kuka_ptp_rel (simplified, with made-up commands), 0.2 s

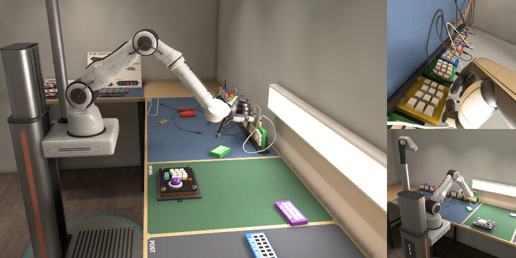R joints 7 46 94 -48 -65 -25, 861 83 114, 95 8 -29, -8 100 1, 5, tips 24 48 155, 25 86 156, 9 62 101, -14 57 93, -30 55 84. Torso joints 498. Base. Camera 362 -1498 659, 11 93 -35, 99 -12 1

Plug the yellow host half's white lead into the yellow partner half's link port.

PTP_REL {A1 0.30, A2 -2.27, A3 3.21, A4 0.52, A5 -0.69, A6 -0.72}
GRIP(5.2)
SET_middle({middle_x 0.0, middle_y 0.1, middle_z 1.7})
